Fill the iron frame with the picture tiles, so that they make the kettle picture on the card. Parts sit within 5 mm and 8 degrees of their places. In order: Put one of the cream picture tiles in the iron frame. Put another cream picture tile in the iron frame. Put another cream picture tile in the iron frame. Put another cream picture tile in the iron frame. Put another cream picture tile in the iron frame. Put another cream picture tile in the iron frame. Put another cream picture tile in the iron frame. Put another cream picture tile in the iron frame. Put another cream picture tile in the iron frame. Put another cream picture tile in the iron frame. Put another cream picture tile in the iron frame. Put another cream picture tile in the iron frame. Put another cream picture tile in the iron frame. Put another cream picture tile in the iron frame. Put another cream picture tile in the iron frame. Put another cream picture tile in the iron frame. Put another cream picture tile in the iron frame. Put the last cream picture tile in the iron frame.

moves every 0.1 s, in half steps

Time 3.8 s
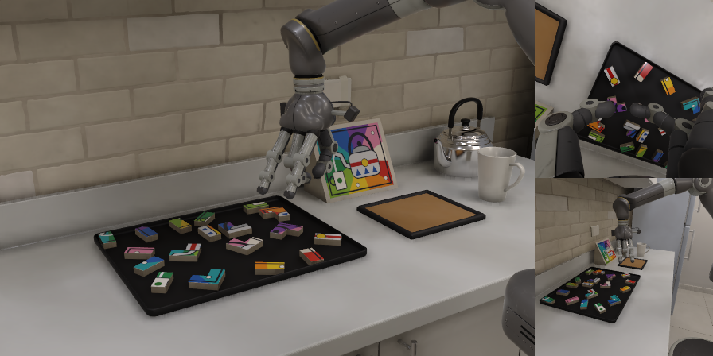C520 R521609543504600493442497419022t500475657i530622658m500520658r470622658e586511482

Rt500499501i500502498m500504502r500502498
hold
hold
R501500502
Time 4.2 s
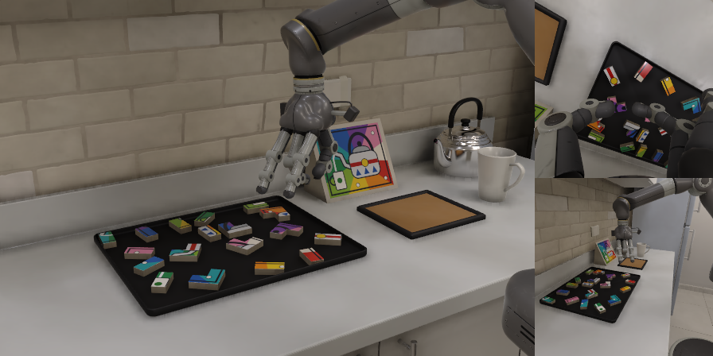C520 R521609543504600493442497419026t500474657i530624657m500523660r470624657e586511482

R502500503
B500500501
B500500502
R503500500 B500500503
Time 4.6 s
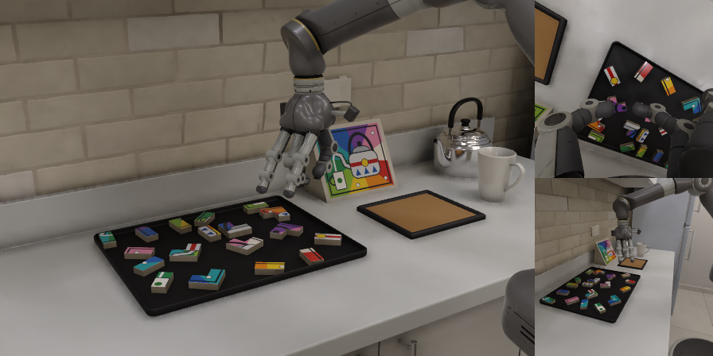C520 R521609543504600493442497419026t500474658i530624657m500523660r470624657e586511482

R504500502 B500500504
R505498503 B500500504
R505498503500502500500 B500500504
R508500507 B500500505
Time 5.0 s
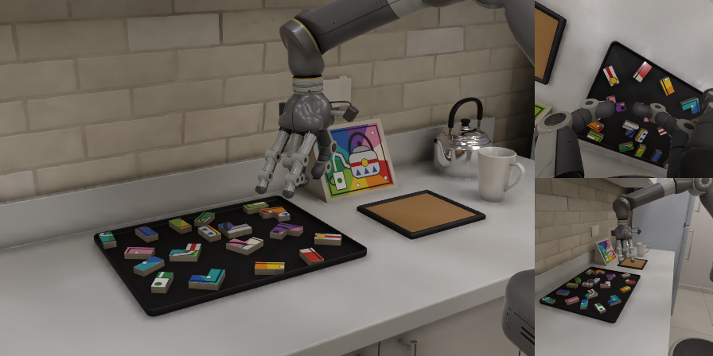C520 R520609543504600493442497418026t500474658i530624657m500523660r470624657e586510482

R509500508 B500500506
R508500507500502500500 B500500507
R509500508 B500500508
R513500510500502500500 B500500508
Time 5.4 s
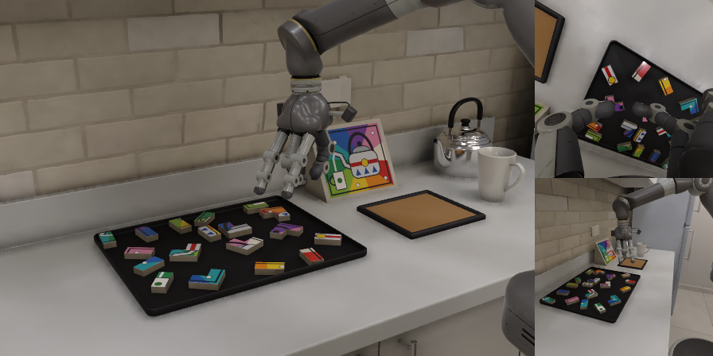C520 R519609542504600493443497418026t500474658i530624657m500523660r470624657e585510482

R514500512500504500500 B500500508
R516500513500504500500 B500500509
R516500513500504500500 B500500510
R516500513500504500500 B500500511
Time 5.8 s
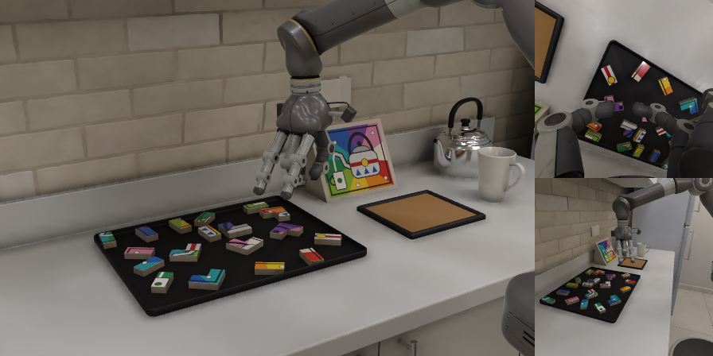C520 R519609542504600493443497418026t500474658i530624657m500523660r470624657e585510481

R517500515500504500500 B500500511
R518500516500504500500 B500500512
R522500518500504500500 B500500512
R522500518500504500500 B500500513
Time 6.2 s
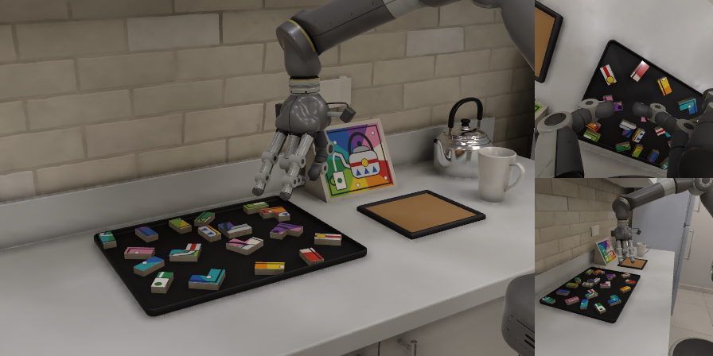C520 R519609541504600493444496418026t500474658i530624657m500523660r470624657e584510481

R523498520500504500500 B500500514
R523498520500506500500 B500500514
R523500520500506500500 B500500514
R526500523500506500500e502500503 B500500515
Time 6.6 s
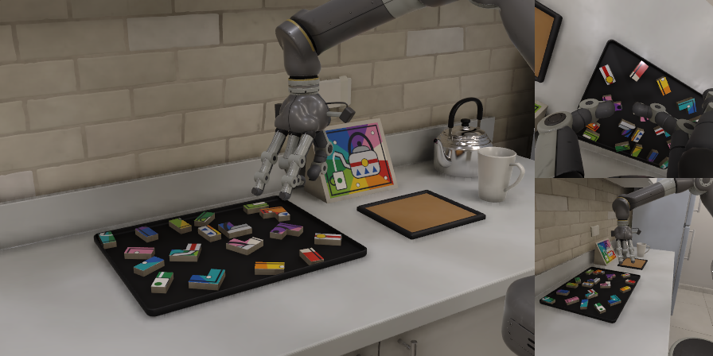C520 R518609541503600493444496417026t500474658i530624657m500523660r470624657e583510480

R526500523500506500500 B500500516
R525500521500506500500 B500500517
R527500524500506500500 B500500517
R530500528500506500500 B500500517
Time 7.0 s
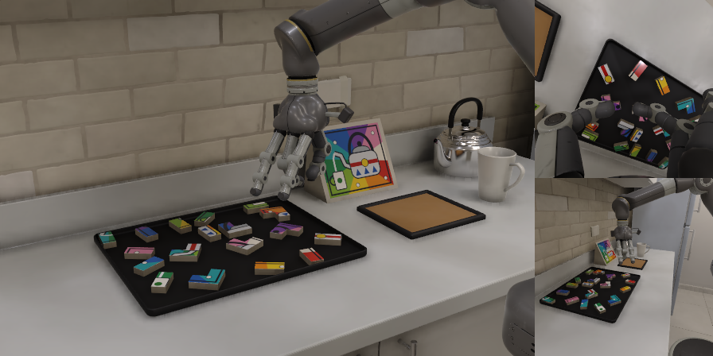C520 R518609541503600493444496417026t500474658i530624657m500523660r470624657e582510479

R531500526500506500500 B500500518
R532500528502508499500 B500500518
R532500528502508499500 B500500519
R532500528500506500500 B500500519
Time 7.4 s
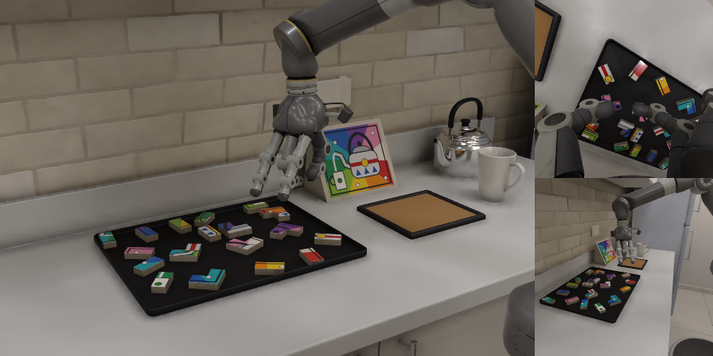C520 R517609540504600493444497417026t500474658i530624657m500523660r470624657e581510478

R532500528500506500500 B500500520
R534498529500508500500 B500500520
R535500531500508500500 B500500520
R536500533500508500500 B500500521
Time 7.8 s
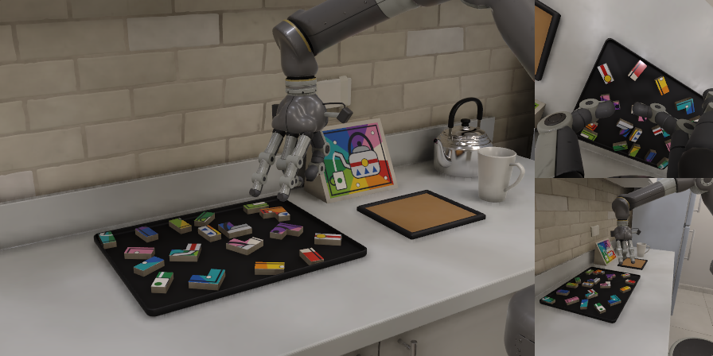C520 R517609540504600493445497417026t500474658i530624657m500523660r470624657e580509477

R538500531500508500500 B500500522
R538500531500508500500 B500500522
R539500533500510500500 B500500522
R539500536500510500500 B500500522
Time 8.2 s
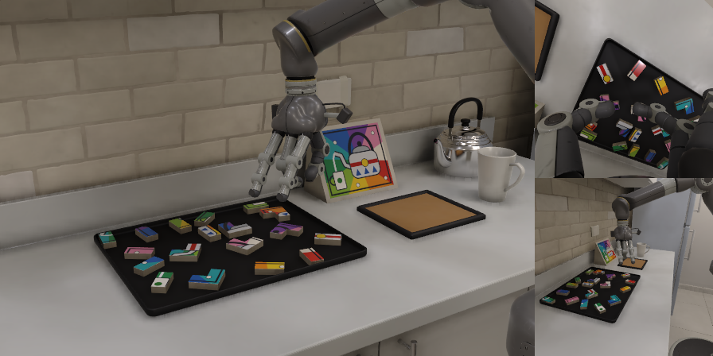C520 R517609540503600493444496417026t500474658i530624657m500523660r470624657e579509476

R539500536500508500500 B500500522
R540500534500508500500 B500500523
R540500534500510500500 B500500523
R540498534502510499500 B500500523
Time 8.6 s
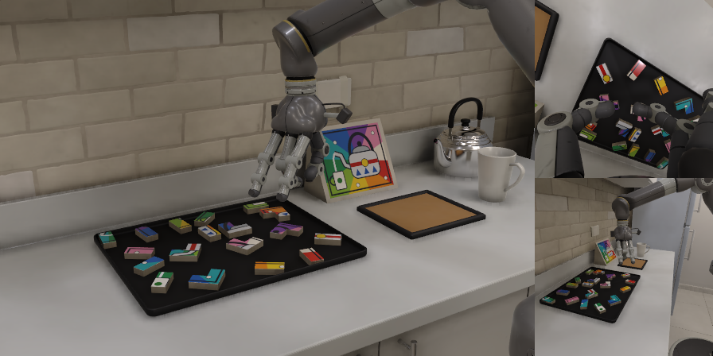C520 R517609540503600493445496417026t500474658i530624657m500523660r470624657e578509475

R541498536502508499500 B500500524
R541500536500508500500 B500500524
R541500536500510500500 B500500524
R543500538500510500500 B500500524
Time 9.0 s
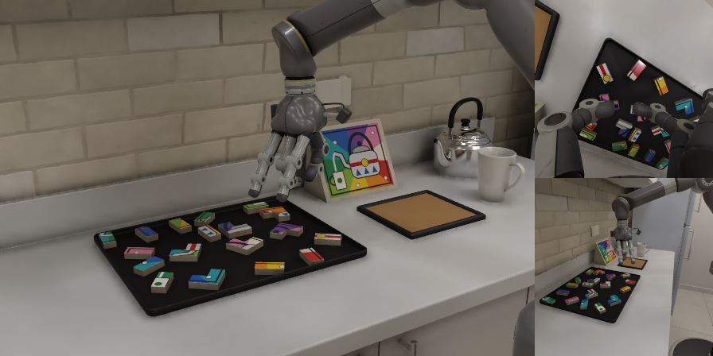C520 R517609539504600493445497417026t500474658i530624657m500523660r470624657e577509474

R543500538500510500500 B500500525
R543500538500510500500 B500500525
R544500539500510500500 B500500525
R544500539500510500500 B500500525
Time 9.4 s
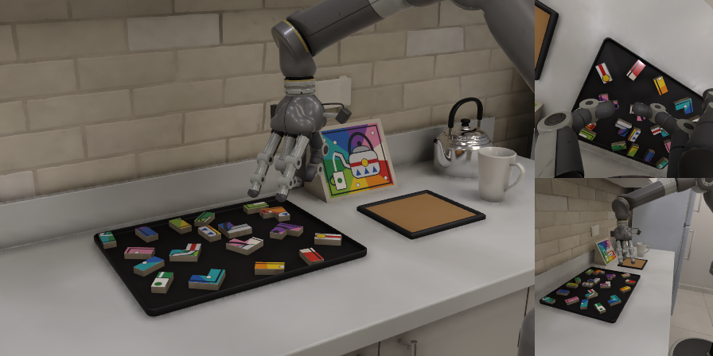C520 R516609539503600493445496417026t500474658i530624657m500523660r470624657e576509473

R544500539500510500500 B500500525
R544500539500510500500 B500500525
R545500541500510500500e507502509 B500500525
R546500538500510500500e507502509 B500500525
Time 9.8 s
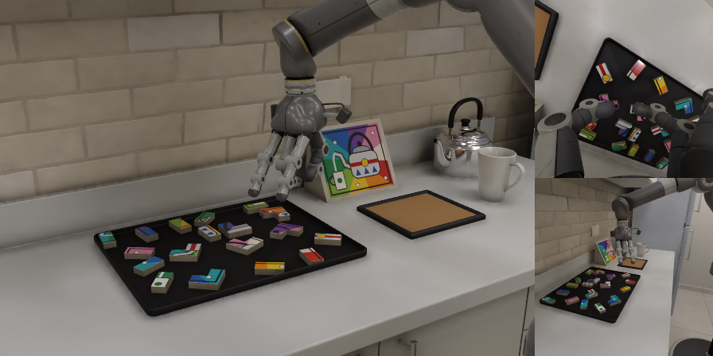C520 R516609540503600493445496417026t500474658i530624657m500523660r470624657e574510472

R544500536502510499500 B500500525
R545500541502510499500 B500500525
R544498539500510500500 B500500525
R544500539500510500500 B500500525
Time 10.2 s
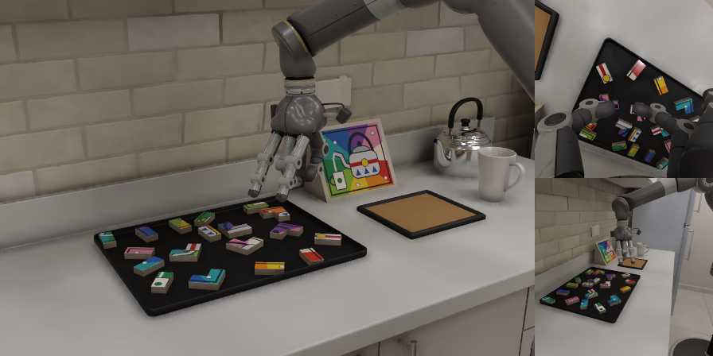C520 R516609539504600493445496417026t500474658i530624657m500523660r470624657e573510471

R544500539500510500500 B500500525
R544500539500510500500 B500500525
R544500539500510500500 B500500525
R546500538500510500500 B500500524
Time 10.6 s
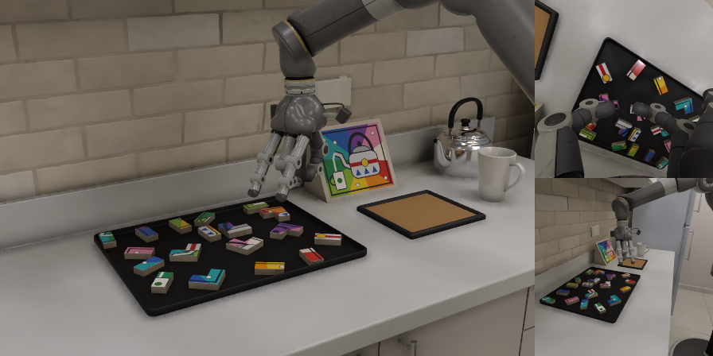C520 R516609540503600493445496417026t500474658i530624657m500523660r470624657e572510470

R546500538499510498500 B500500524
R544500539499510498500 B500500524
R544500539502510499500 B500500524
R543500538503510500500 B500500524
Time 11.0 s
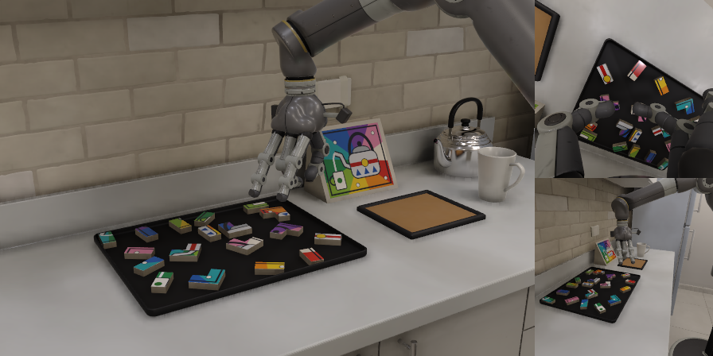C520 R517609540504600493444497417026t500474658i530624657m500523660r470624657e571511469

R541498536500508500500 B500500524
R541500536500508500500 B500500524
R543500538500510500500 B500500523
R543498538500510500500 B500500523
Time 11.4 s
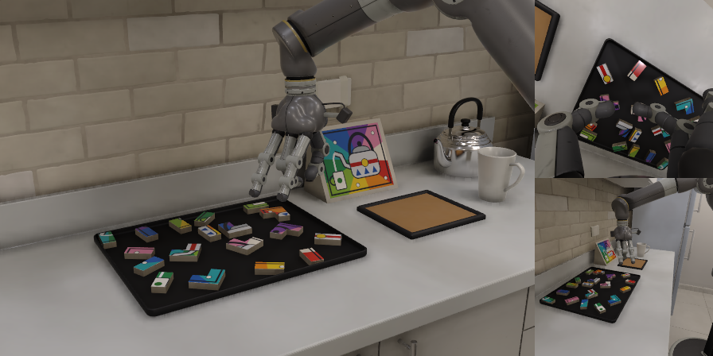C520 R517609540504600493445496417026t500474658i530624657m500523660r470624657e570511468

R541500536500510500500 B500500523
R541500536500510500500 B500500523
R540500534500508500500 B500500522
R541500536500508500500 B500500522
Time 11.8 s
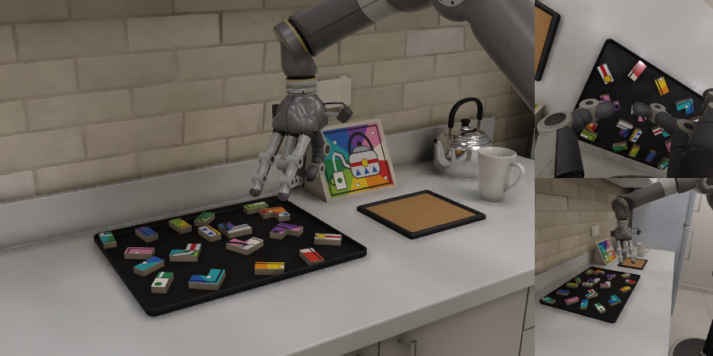C520 R517609540504600493445496417026t500474658i530624657m500523660r470624657e569512468

R540500534500510500500 B500500521
R539500533502510499500 B500500521
R539500533502508499500 B500500521
R537500534500508500500 B500500520
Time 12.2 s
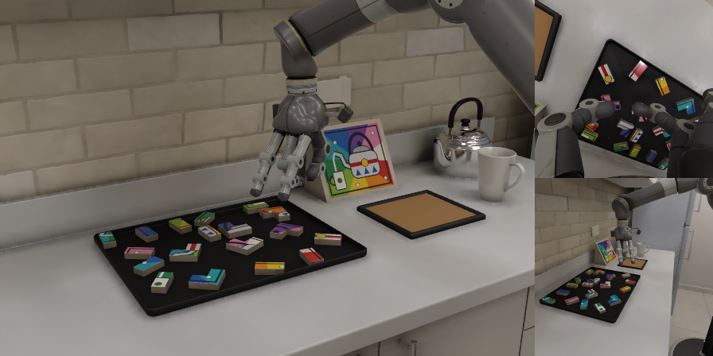C520 R518609540504600493444497417026t500474658i530624657m500523660r470624657e569512467

R536500533500508500500 B500500519
R538500531500508500500 B500500519
R534500529500508500500 B500500519
R534500529500508500500 B500500519
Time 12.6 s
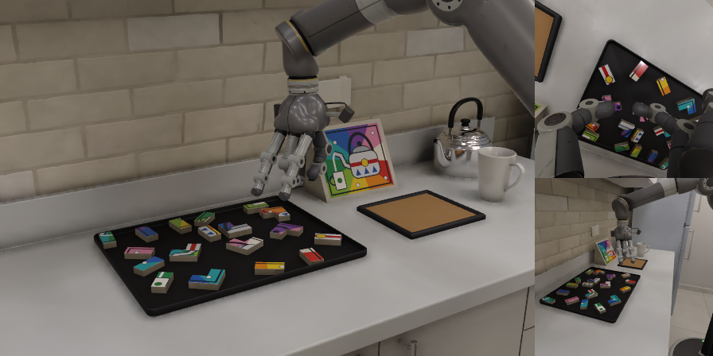C520 R518609541504600493444496417026t500474658i530624657m500523660r470624657e568513467

R534500529500508500500 B500500518
R534498529500508500500 B500500518
R532498528500506500500 B500500517
R531500526500506500500 B500500517
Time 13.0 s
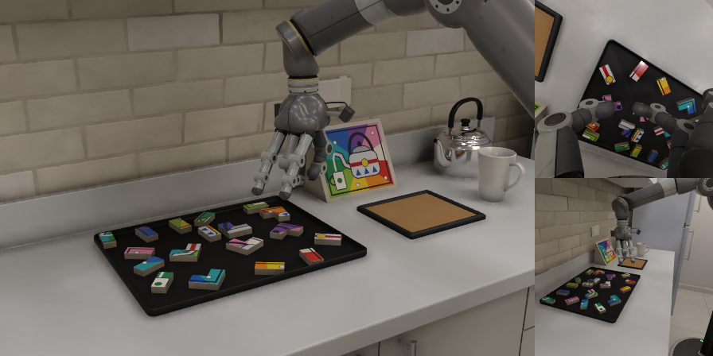C520 R518609541504600493444496417026t500474658i530624657m500523660r470624657e568513466

R531500526500508500500e503502508 B500500516
R531500526500508500500 B500500515
R529500523502506499500 B500500514
R527500524502506499500 B500500514
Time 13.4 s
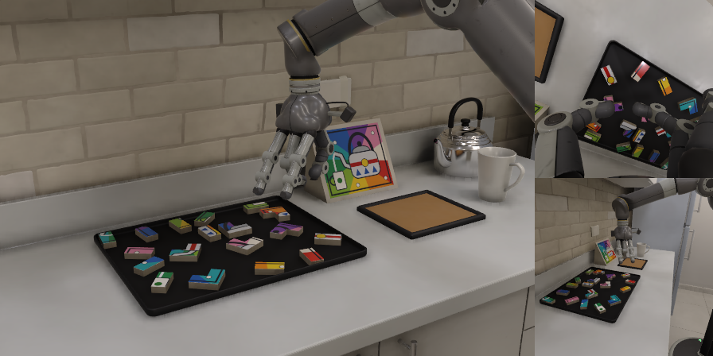C520 R519609542504600493443497418026t500474658i530624657m500523660r470624657e567514465

R526500523500506500500 B500500514
R525500521500506500500 B500500514
R525500521500506500500 B500500513
R523500520500504500500 B500500512
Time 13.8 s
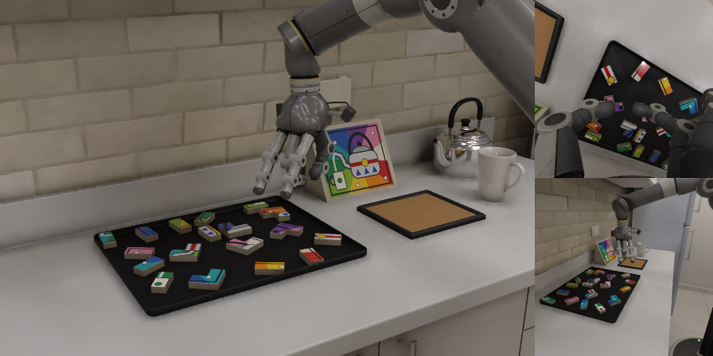C520 R519609542504600493443496418026t500474658i530624657m500523660r470624657e566514465

R523500520500504500500 B500500511
R523500520500506500500 B500500510
R522500518500506500500 B500500510
R520500515500504500500 B500500510
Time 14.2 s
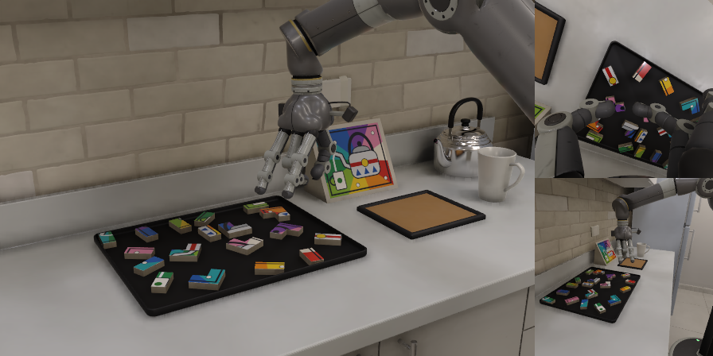C520 R520609543504600493443496418026t500474658i530624657m500523660r470624657e566515465

R517500515500504500500 B500500509
R517498515 B500500508
R517498515500502500500 B500500507
R514500512500504500500 B500500507
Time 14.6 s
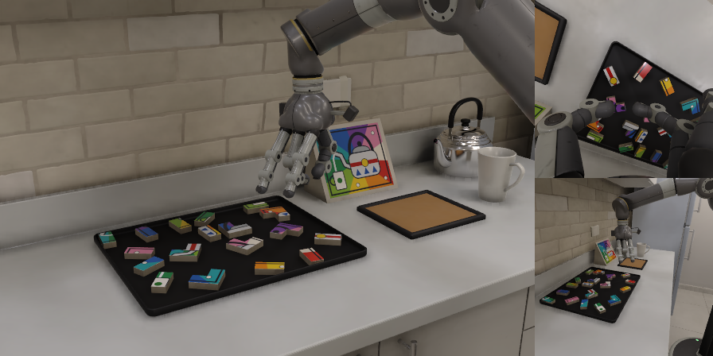C520 R521609543504600493443496418026t500474658i530624657m500523660r470624657e566515466

R513500510 B500500506
R513500510500502500500 B500500506
R512500508500502500500 B500500505
R509500508500502500500 B500500504
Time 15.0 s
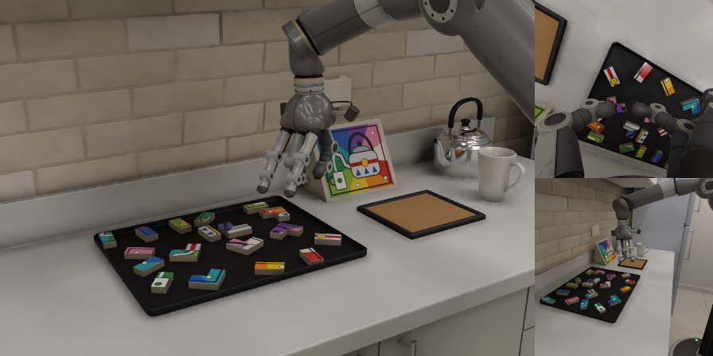C520 R521609543504600493442496418026t500474658i530624657m500523660r470624657e566516465

R509500508502502499500 B500500503
R508500507 B500500503
R505500503500502500500
R505500503
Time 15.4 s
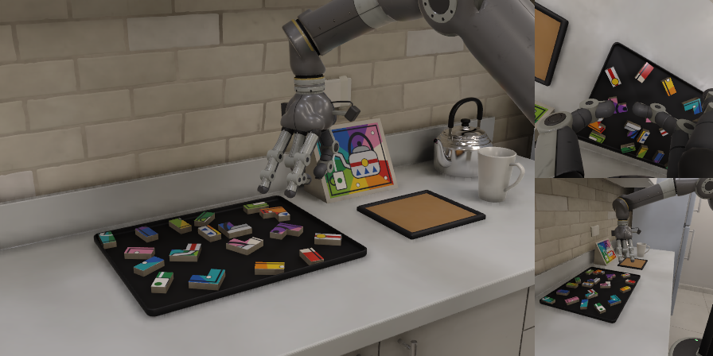C520 R522609544504600493442497419026t500474658i530624657m500523660r470624657e566516466

B500500500
R496500495
B502500500
R502498499 B503500500
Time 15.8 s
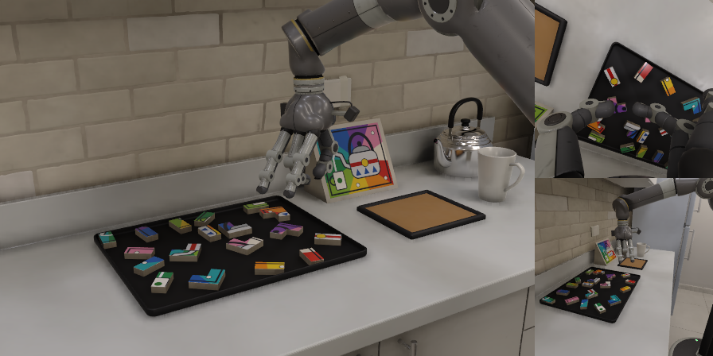C520 R521609543504600493442497419026t500474658i530624657m500523660r470624657e566516465

R508500501 B504500500
R513500500 B506500500
R516498500 B508500500
R516500500 B509500500
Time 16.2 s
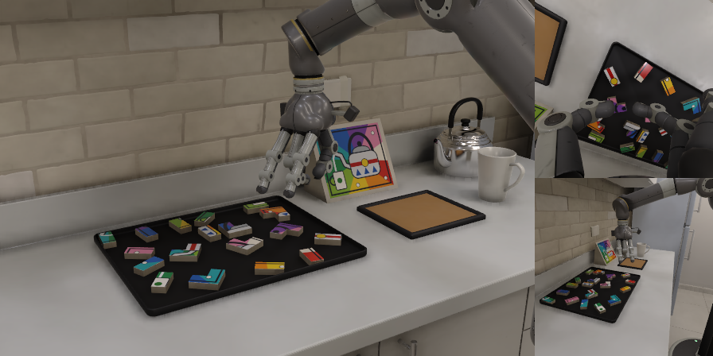C520 R521609543504600493442497419026t500474658i530624657m500523660r470624657e565514465

R518500503 B509500500
R522500503 B510500500
R524500501 B512500500
R524500501 B513500500
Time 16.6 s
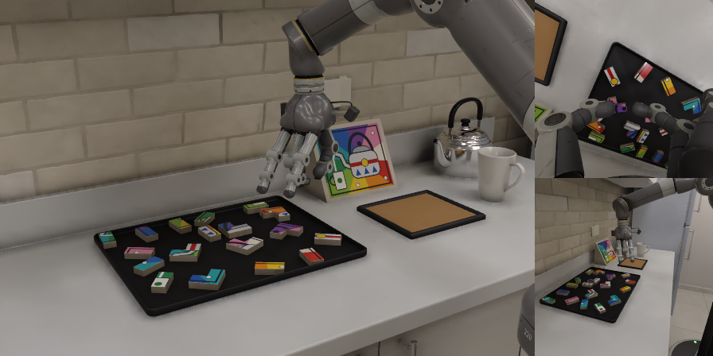C520 R521609543504600493442497419026t500474658i530624657m500523660r470624657e562513464

R525500503 B514500500
R528498503 B514500500
R530498502 B515500500
R530500502 B516500500
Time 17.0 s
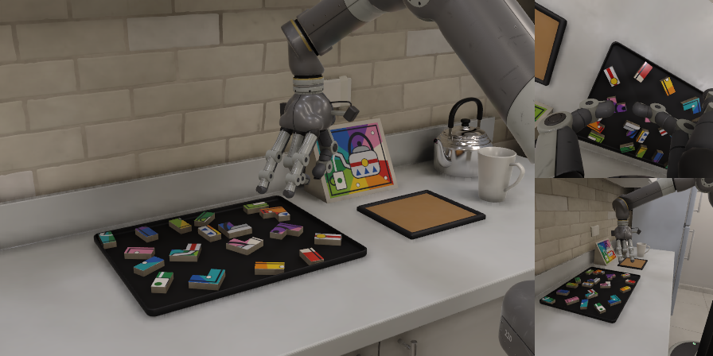C520 R521609543504600493442496419026t500474658i530624657m500523660r470624657e559511463

R531500503 B516500500
R531500503 B516500500
R532500502 B516500500
R532500502 B517500500
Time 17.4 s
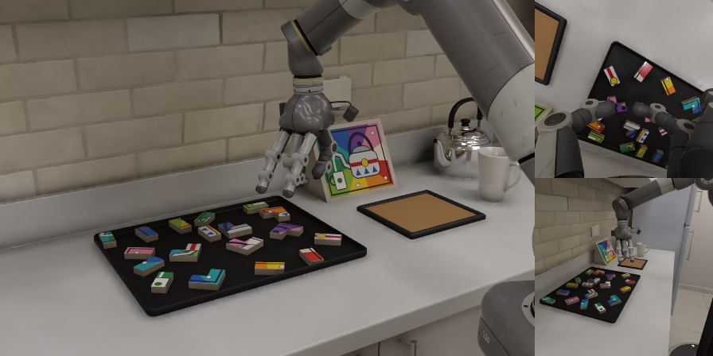C520 R521609543504600493442496419026t500474658i530624657m500523660r470624657e555509462

R532500502 B517500500
R531498503 B516500500
R530500502 B515500500
R530500502 B515500500
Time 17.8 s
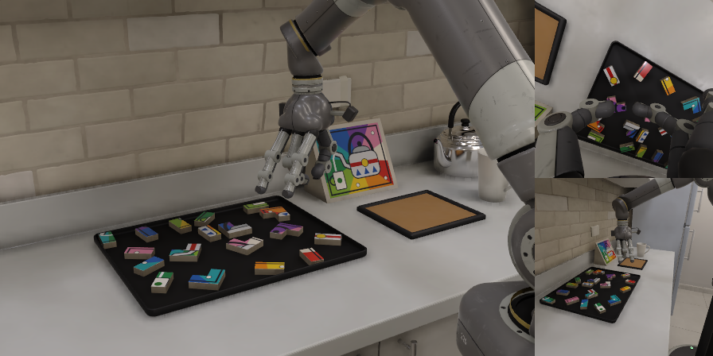C520 R521609543504600493442497419026t500474658i530624657m500523660r470624657e550507461

R528500503 B515500500
R527500502 B515500500
R525498503 B514500500
R524498501 B512500500
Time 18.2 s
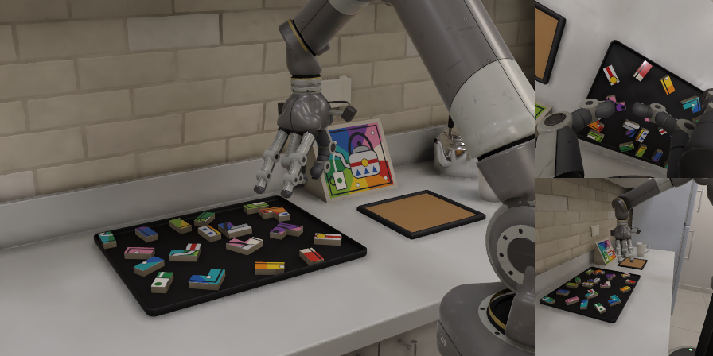C520 R520609543504600493442497419026t500474658i530624657m500523660r470624657e546505460

R522500503 B511500500
R521500501 B510500500
R517500502 B509500500
R514500502 B508500500
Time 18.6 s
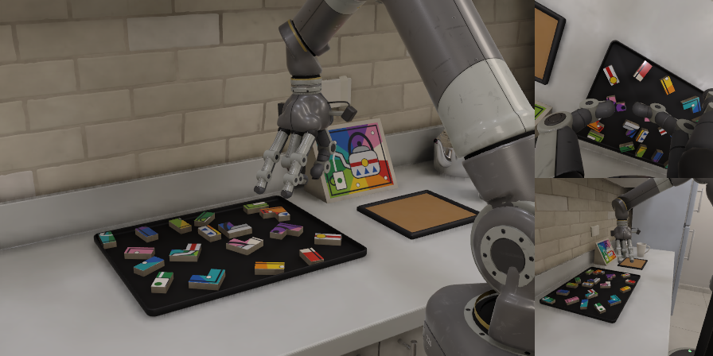C520 R520609543504600493442497419026t500474658i530624657m500523660r470624657e544505460

R514500502 B507500500
R511500501 B506500500
R507498499 B504500500
R504498499 B503500500
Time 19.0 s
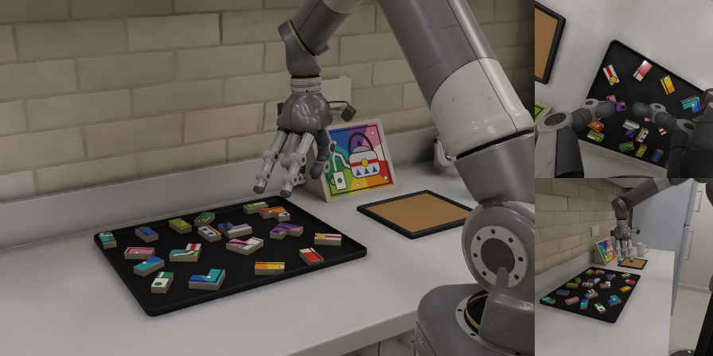C520 R520609543504600493442497419026t500474658i530624657m500523660r470624657e542504460

R504500499
R507500499500498500500
R507500499 B500500498
R503500500e495500497 B500500497
